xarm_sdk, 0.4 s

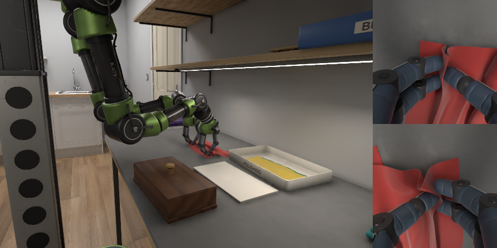R 550 -79 817, 0 0 -100, -100 3 0, 0, tips 0 -4 145, 12 7 145, -12 6 147. L 558 101 816, 0 0 -100, 100 -3 0, 0, tips 0 17 144, 12 0 145, -12 2 145. Base. Camera 7 -920 1147, 45 87 -20, 89 -45 1
right.set_servo_cartesian([549.5, -79.3, 817.2, 179.8, -0.1, -91.7])
right.set_gripper_position(0)
right.move_thumb(0.0, -4.3, 144.6)
right.move_index(11.5, 7.0, 145.5)
right.move_middle(-11.5, 6.0, 146.6)
left.set_servo_cartesian([558.1, 100.7, 816.4, 179.9, -0.2, 88.2])
left.set_gripper_position(0)
left.move_thumb(0.0, 16.9, 143.7)
left.move_index(11.5, -0.2, 145.1)
left.move_middle(-11.5, 1.8, 145.5)
base.move(0.0, 0.0, 0.0)

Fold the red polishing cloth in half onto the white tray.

right.set_servo_cartesian([549.1, -80.3, 816.9, 179.8, -0.1, -91.8])
right.move_thumb(0.0, 17.7, 131.3)
right.move_index(11.5, -9.4, 138.0)
right.move_middle(-11.5, -14.2, 136.3)
left.set_servo_cartesian([557.6, 100.5, 816.9, 180.2, -0.2, 88.2])
left.move_thumb(0.0, -3.1, 134.7)
left.move_index(11.5, 13.8, 136.6)
left.move_middle(-11.5, 18.1, 135.7)
